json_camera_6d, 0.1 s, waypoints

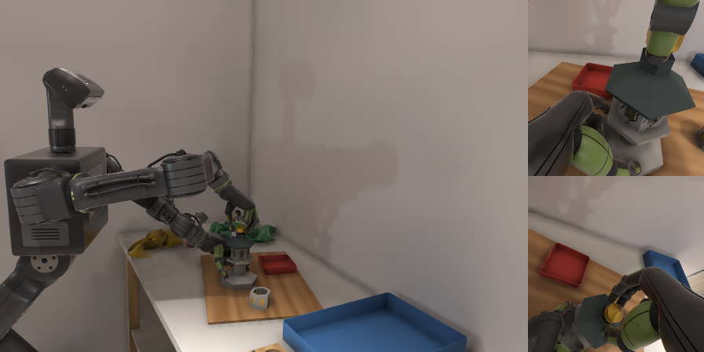R -72 159 1232, -6 97 22, 100 6 2, 31, tips 15 24 124, 24 70 125, 6 70 125, -9 41 62, -21 39 56. L -90 300 1273, 43 83 -35, -75 11 -65, 47, tips 22 -5 124, 17 -91 125, 6 -45 65, -10 -42 58, -22 -41 52. Base. Camera 569, 3 -98 -18
{"right": {"position": [-0.072, 0.159, 1.232], "rotation": [-0.005, -0.217, 0.976, 0.998, 0.061, 0.019], "gripper": 0.031, "thumb": [0.015, 0.024, 0.124], "index": [0.024, 0.070, 0.125], "middle": [0.006, 0.070, 0.125], "ring": [-0.009, 0.041, 0.062], "little": [-0.021, 0.039, 0.056]}, "left": {"position": [-0.090, 0.300, 1.273], "rotation": [0.497, -0.545, -0.675, -0.754, 0.115, -0.647], "gripper": 0.047, "thumb": [0.022, -0.005, 0.124], "index": [0.017, -0.091, 0.125], "middle": [0.006, -0.045, 0.065], "ring": [-0.010, -0.042, 0.058], "little": [-0.022, -0.041, 0.052]}, "base": [0.000, 0.000, 0.000]}

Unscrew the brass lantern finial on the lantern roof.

{"right": {"position": [-0.072, 0.160, 1.233], "rotation": [0.647, -0.122, 0.753, 0.761, 0.172, -0.626], "gripper": 0.031, "thumb": [0.015, 0.023, 0.124], "index": [0.023, 0.070, 0.125], "middle": [0.006, 0.070, 0.126], "ring": [-0.010, 0.041, 0.064], "little": [-0.021, 0.038, 0.057]}, "left": {"position": [-0.093, 0.309, 1.276], "rotation": [0.512, -0.531, -0.675, -0.754, 0.099, -0.649], "gripper": 0.032, "thumb": [0.016, -0.008, 0.124], "index": [0.015, -0.085, 0.125], "middle": [0.006, -0.043, 0.069], "ring": [-0.010, -0.041, 0.061], "little": [-0.021, -0.040, 0.055]}, "base": [0.000, 0.000, 0.000]}
